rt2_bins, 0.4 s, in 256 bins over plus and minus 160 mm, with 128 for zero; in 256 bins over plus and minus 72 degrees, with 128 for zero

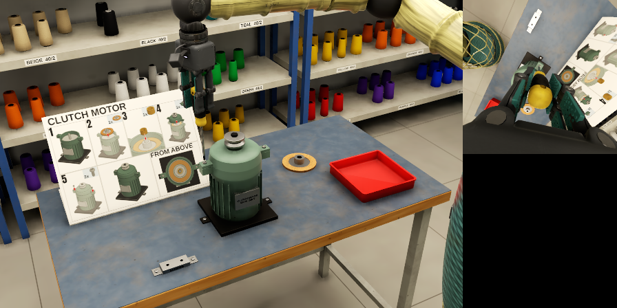R 799 75 361, 0 0 -100, 99 -11 0, 31. Base. Camera -16 837 882, 59 -63 -52, -74 -67 -3

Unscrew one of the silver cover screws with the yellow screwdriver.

0 130 126 128 128 128 47 255 128 128 128
